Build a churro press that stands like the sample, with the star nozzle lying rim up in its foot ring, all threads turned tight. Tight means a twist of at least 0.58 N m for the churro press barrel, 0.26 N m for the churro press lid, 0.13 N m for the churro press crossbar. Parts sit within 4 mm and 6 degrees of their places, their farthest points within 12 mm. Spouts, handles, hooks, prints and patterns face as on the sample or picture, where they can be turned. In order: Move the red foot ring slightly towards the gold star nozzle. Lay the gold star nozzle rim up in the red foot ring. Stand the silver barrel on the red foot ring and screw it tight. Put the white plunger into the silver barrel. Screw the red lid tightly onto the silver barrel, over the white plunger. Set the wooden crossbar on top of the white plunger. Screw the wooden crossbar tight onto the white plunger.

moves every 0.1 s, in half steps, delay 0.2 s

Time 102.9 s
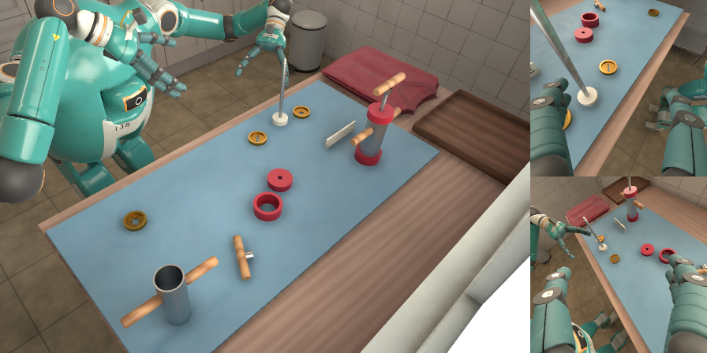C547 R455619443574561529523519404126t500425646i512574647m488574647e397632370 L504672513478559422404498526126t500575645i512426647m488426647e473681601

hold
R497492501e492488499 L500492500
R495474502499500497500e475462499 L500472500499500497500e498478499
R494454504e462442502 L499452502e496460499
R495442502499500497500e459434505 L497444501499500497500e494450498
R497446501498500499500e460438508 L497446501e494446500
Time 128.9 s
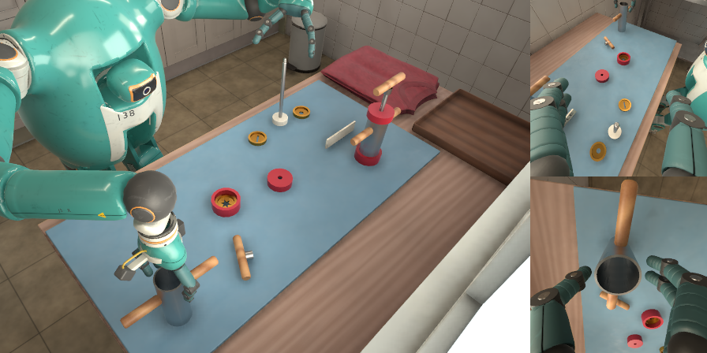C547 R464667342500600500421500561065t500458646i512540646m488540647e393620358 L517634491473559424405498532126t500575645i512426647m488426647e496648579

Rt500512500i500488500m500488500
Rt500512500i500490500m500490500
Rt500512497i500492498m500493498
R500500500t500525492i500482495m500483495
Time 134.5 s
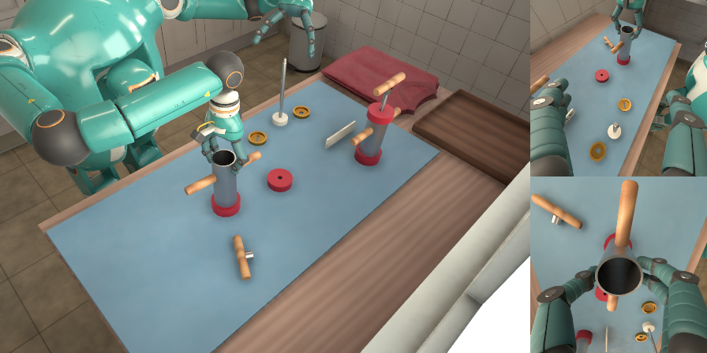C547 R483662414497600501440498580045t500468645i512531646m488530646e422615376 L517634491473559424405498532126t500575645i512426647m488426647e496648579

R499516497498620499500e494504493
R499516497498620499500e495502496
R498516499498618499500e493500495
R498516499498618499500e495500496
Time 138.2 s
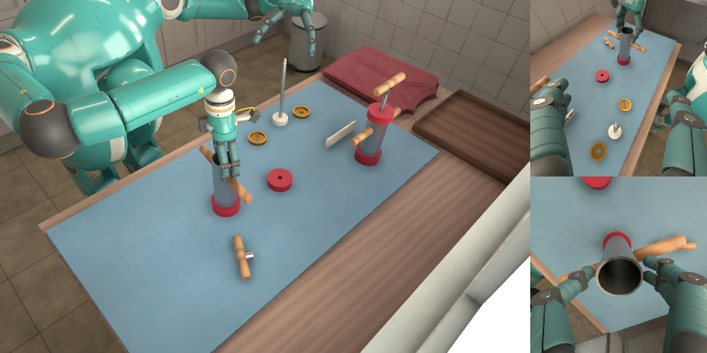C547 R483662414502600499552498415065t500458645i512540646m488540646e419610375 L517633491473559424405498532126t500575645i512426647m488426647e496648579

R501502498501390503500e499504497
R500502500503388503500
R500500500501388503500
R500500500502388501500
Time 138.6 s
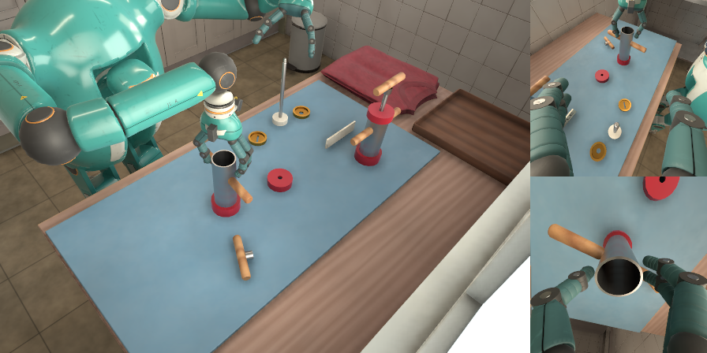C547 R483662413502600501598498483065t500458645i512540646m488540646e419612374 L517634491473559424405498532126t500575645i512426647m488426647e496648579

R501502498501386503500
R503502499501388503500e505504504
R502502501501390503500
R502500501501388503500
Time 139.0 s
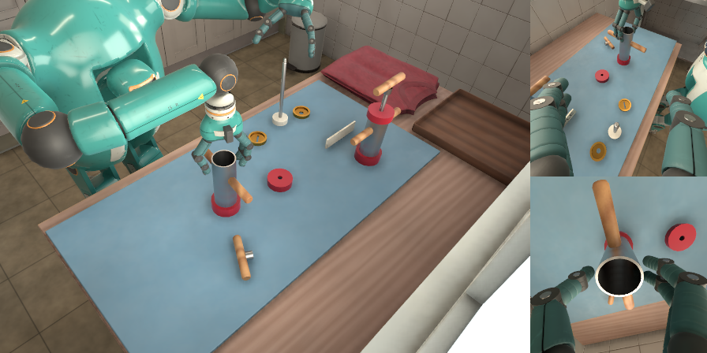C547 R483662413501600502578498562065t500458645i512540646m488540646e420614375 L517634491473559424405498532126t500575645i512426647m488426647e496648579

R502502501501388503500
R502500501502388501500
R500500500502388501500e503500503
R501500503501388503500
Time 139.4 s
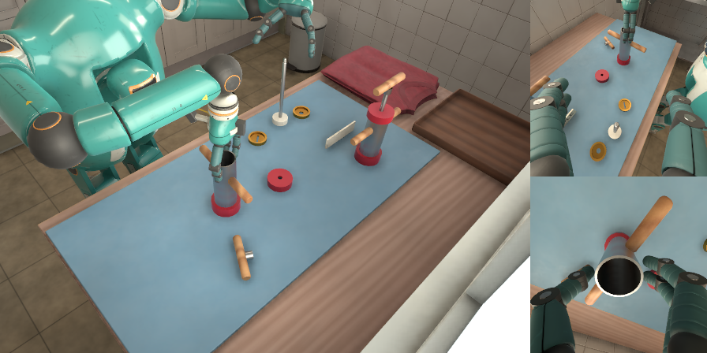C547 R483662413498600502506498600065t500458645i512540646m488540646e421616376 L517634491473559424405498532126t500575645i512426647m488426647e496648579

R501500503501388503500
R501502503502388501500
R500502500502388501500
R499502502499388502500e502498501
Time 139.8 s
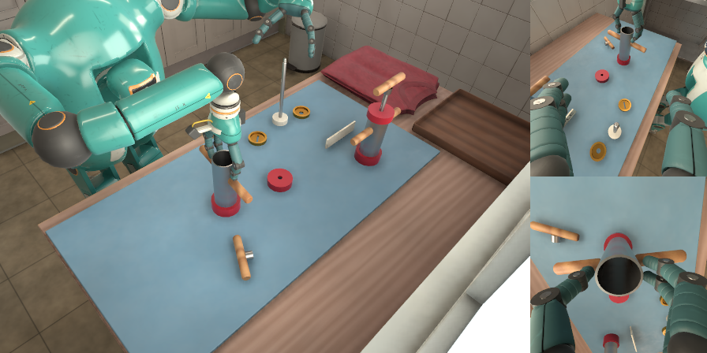C547 R484662414497600501429498570065t500458645i512540646m488540646e422616377 L517634491473559424405498532126t500575645i512426647m488426647e496648579

R499500502499388502500
R499500502501388503500
R498500499502396501500
R498500499502434501500
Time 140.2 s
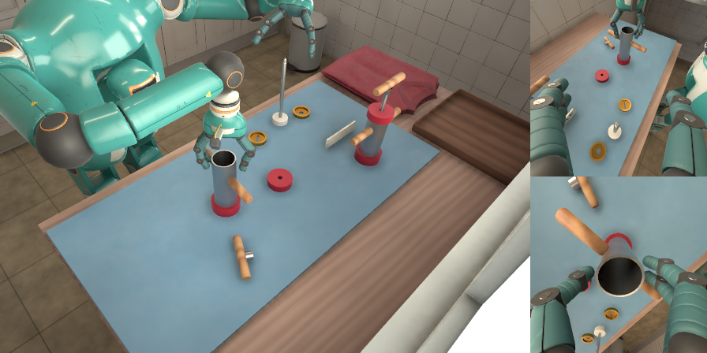C547 R483662414498600498400498493065t500458645i512540646m488540646e422617377 L517634491473559424405498532126t500575645i512426647m488426647e496648579

R500500500
hold
R500500500500500500500
R500500500
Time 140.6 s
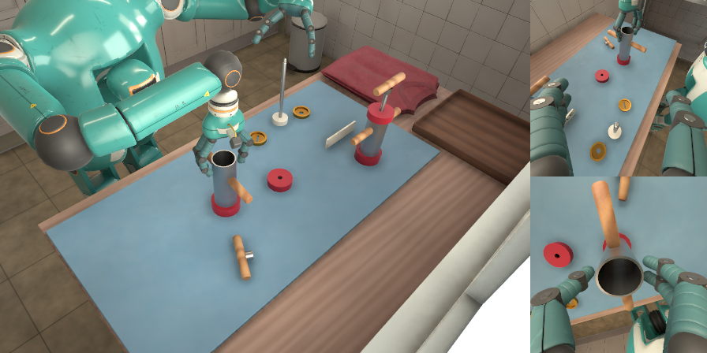C547 R483662414499600498411498455065t500458645i512540646m488540646e422617376 L517634491473559424405498532126t500575645i512426647m488426647e496648579

Rt500504500i500496500m500496500
Rt500512500i500488500m500488500
Rt500512500i500488500m500488500
Rt500512500i500488500m500488500
Rt500505499i500496499m500497499
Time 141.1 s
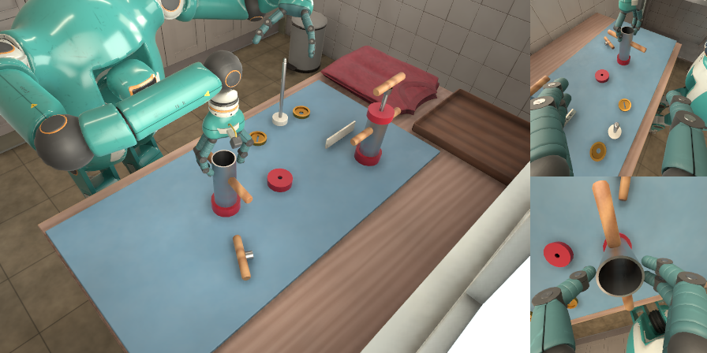C547 R483662414499600498411498455052t500465645i512534647m488534647e422617376 L517634491473559424405498532126t500575645i512426647m488426647e496648579

Rt500518495i500486497m500487497
Rt500531488i500477493m500477493
Rt500534486i500473491m500474492
R500502500500502500500t500534486i500471491m500472491
R500508500500516500500
R500514500500536500500
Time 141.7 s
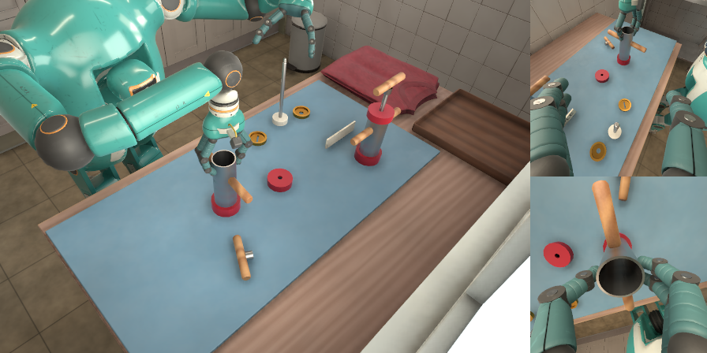C547 R483663414499600498410498456046t500469645i512532647m488532646e422617376 L517634491473559424405498532126t500575645i512426647m488426647e496648579

R500514500498572499500i500471491e498500499
R500514500498602499500e498498499
R501514498501614498500e497504497
R501514498501618498500e497506497
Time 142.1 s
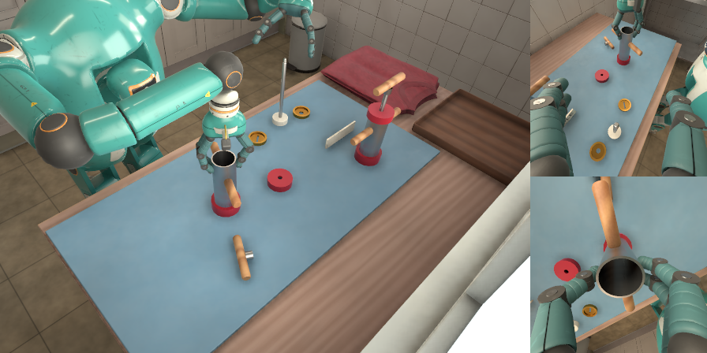C547 R484663414498600498400498504046t500469645i512532646m488531646e422616377 L517634491473559424405498532126t500575645i512426647m488426647e496648579

R498514499499620497500e497506497
R498514499498620499500e495504496
R501514498498618499500e496504494
R501514498498620499500e494504493
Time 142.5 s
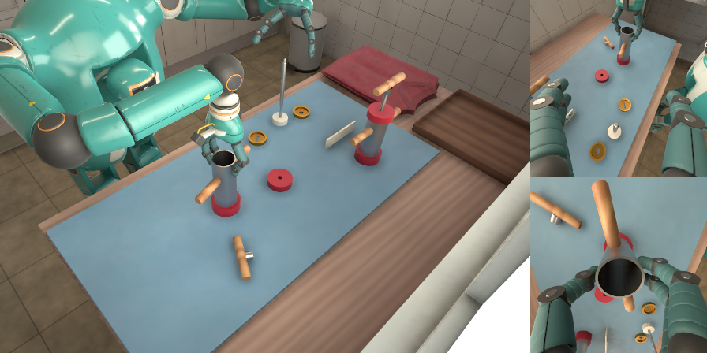C547 R483663414498600501440498580046t500468645i512531646m488531646e422616376 L517634491473559424405498532126t500575645i512426647m488426647e496648579

R498514499497618497500e494504493
R498514499496618499500e491502494
R498514499498618499500e493502495
R498514499498620499500e493500495
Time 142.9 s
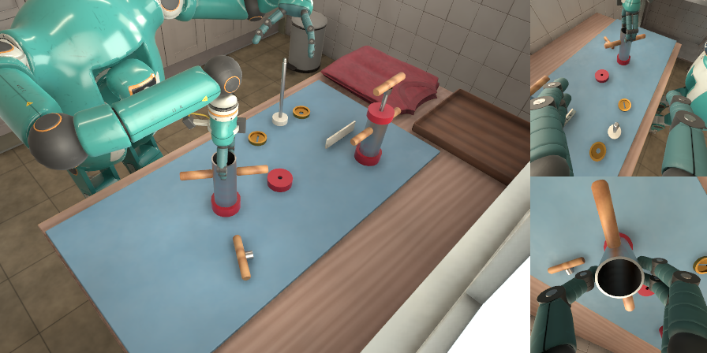C547 R483663413499600503523497597046t500468645i512531646m488531646e420616375 L517634491473559424405498532126t500575645i512426647m488426647e496648579

R498514499498618499500e495500496
R498514499498620499500e497500497
R498514499497620501500e499498497
R500514500497618501500e500498500
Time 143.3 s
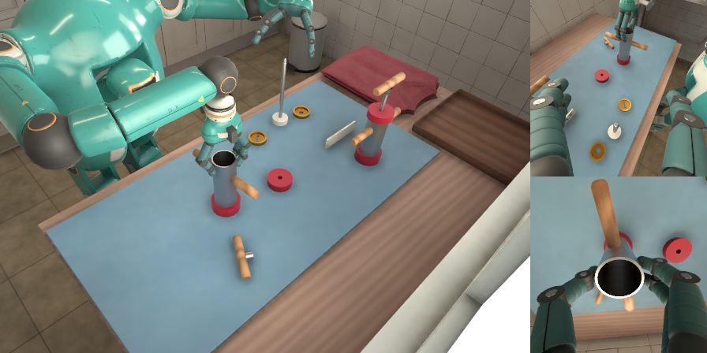C547 R483663413502600503590497543046t500468645i512531646m488531646e419615374 L517634491473559424405498532126t500575645i512426647m488426647e496648579

R499514502498618499500e502498501
R499514502498618499500e501498503
R500514500500620500500e503498503
R502514501500618500500e505498504
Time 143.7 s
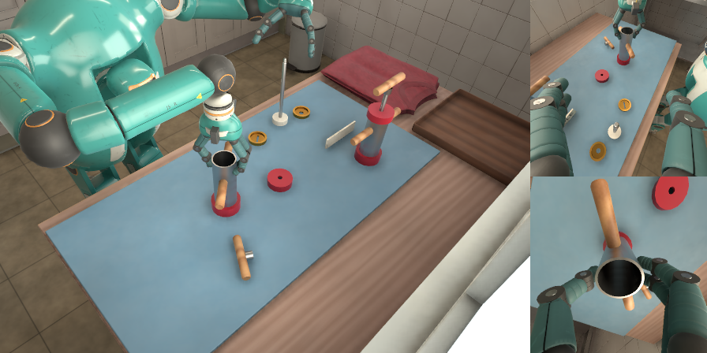C547 R483663414503600500590497457046t500468645i512531646m488531646e419613374 L517634491473559424405498532126t500575645i512426647m488426647e496648579

R502514501500618500500e505498504
R502514501498620499500e507498505
R502514501498618499500e507498505
R502514501498620499500e507498505
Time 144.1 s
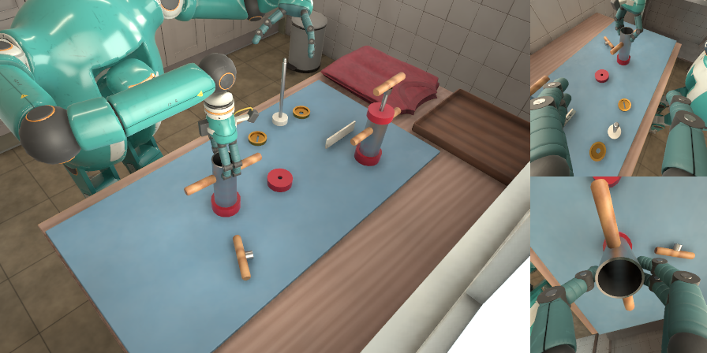C547 R483663414503600498524498403046t500468645i512531646m488531646e419611375 L517634491473559424405498532126t500575645i512426647m488426647e496648579

R503514499498618499500e504498506
R503514499500610500500e504498506
R501514498500570500500
hold
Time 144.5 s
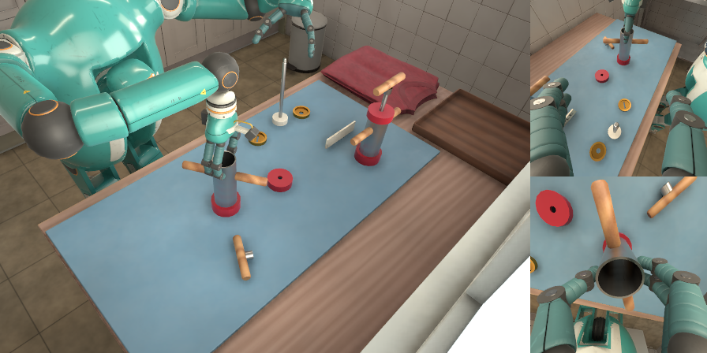C547 R483663414500600498442498419046t500469645i512531646m488531646e420609376 L517633491473559424405498532126t500575645i512426647m488426647e496648579

hold
hold
R500508500499502502500t500518495i500486497m500486497
R500502500t500501500i500499500m500499500
Rt500499500i500501500m500501500
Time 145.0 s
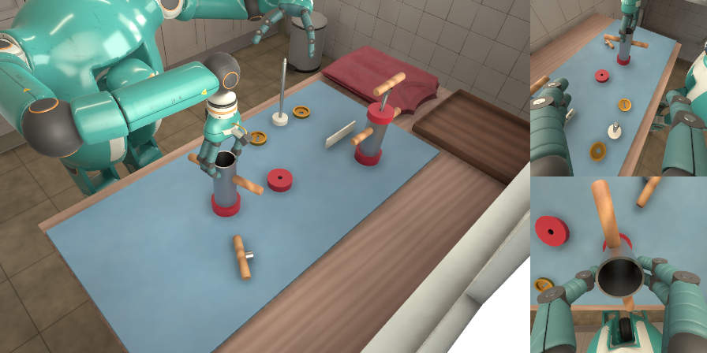C547 R483663414500600498433498426046t500468645i512531646m488531646e421609376 L517634491473559424405498532126t500575645i512426647m488426647e496648579

Rt500498500i500502500m500502500
Rt500497500i500503500m500503500
R501502498500492500500t500493500i500507500m500507500
R501502498500452500500t500492500m500507500
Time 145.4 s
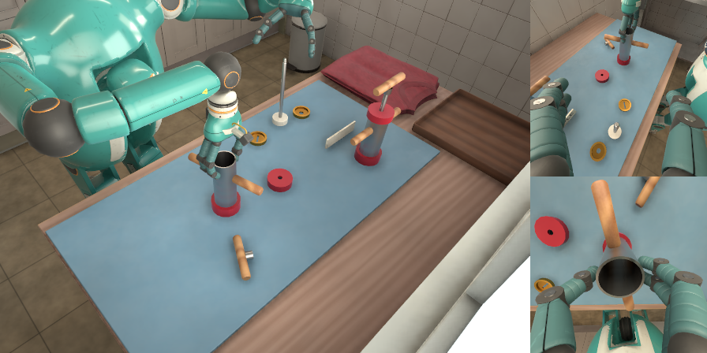C547 R483663414500600497433498426051t500466645i512534646m488534646e421609376 L517633491473559424405498532126t500575645i512426647m488426647e496648579

R500502500501410503500t500495500m500505500
R497502501501390503500
R498500499502386501500
R499502497501386503500
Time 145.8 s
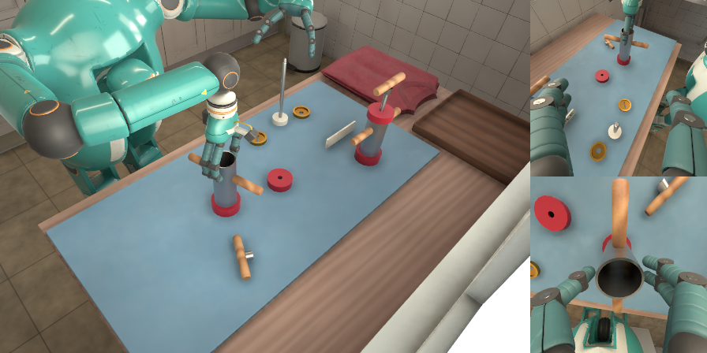C547 R483664414501600498472498404064t500459645i512540646m488540646e420611376 L517633491473559424405498532126t500575645i512426647m488426647e496648579

R499502497501386503500e497504497
R500502500501386503500
R500500500501388503500
R501502498501388503500
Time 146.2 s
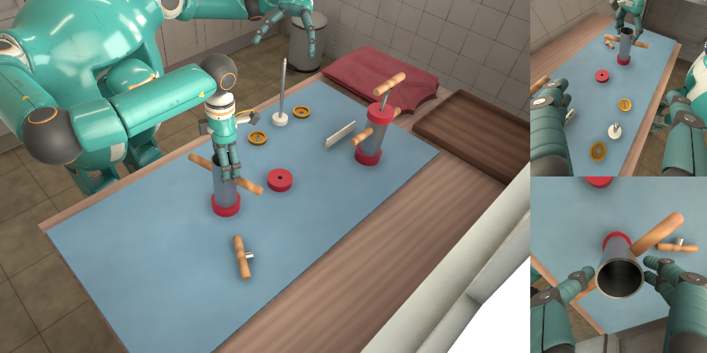C547 R483664414502600499555498417065t500459645i512540646m488540646e419612375 L517633491473559424405498532126t500575645i512426647m488426647e496648579

R501502498501388503500
R501502498501386503500e499504497
R501500498502386501500
R501500498501386503500
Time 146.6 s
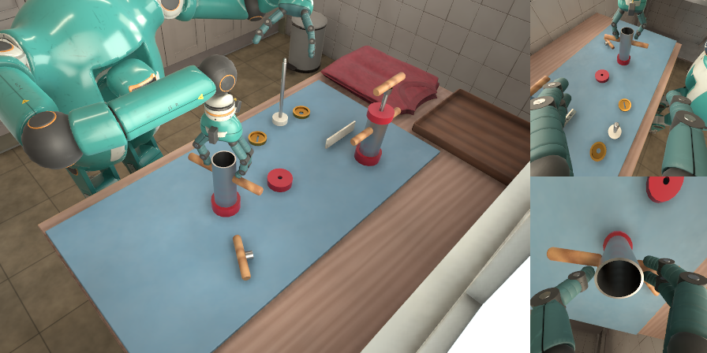C547 R483664413502600501599498487065t500459645i512540646m488540646e419614374 L517634491473559424405498532126t500575645i512426647m488426647e496648579

R500500500501386503500
R502502501501386503500
R502502501501386503500e505502504
R502500501501386503500
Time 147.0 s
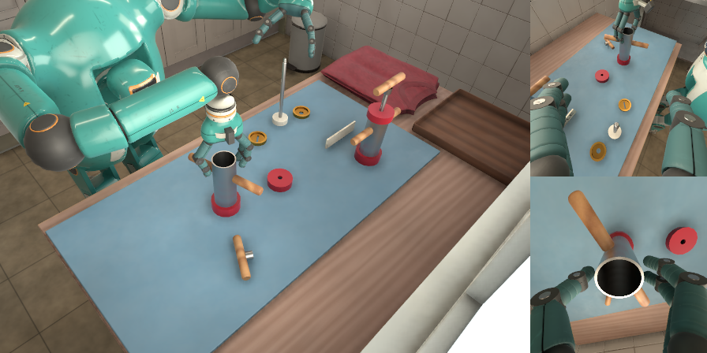C547 R483663413501600502574498567065t500459645i512540646m488540646e420616375 L517634491473559424405498532126t500575645i512426647m488426647e496648579

R502500501502388501500
R502502501502388501500
R502502501501386503500
R501500503501386503500e506498507
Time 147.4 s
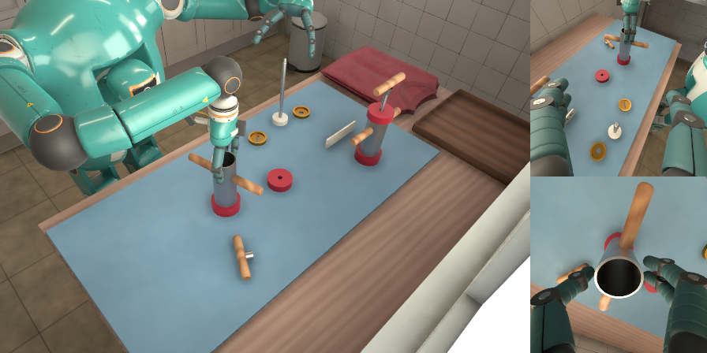C547 R483664413499600502498498600065t500459645i512540646m488540646e421617375 L517634491473559424405498532126t500575645i512426647m488426647e496648579

R499500502501386503500
R499500502502386501500
R499502502502394501500
R500500500500434500500
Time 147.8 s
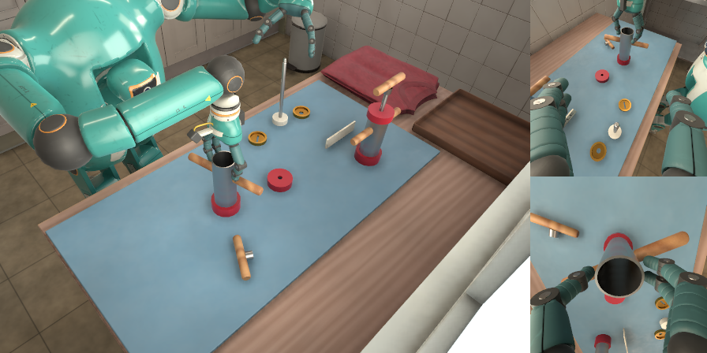C547 R484663414497600500423498564065t500459645i512540646m488540646e422617377 L517634491473559424405498532126t500575645i512426647m488426647e496648579

hold
hold
hold
Rt500509500i500492500m500491500
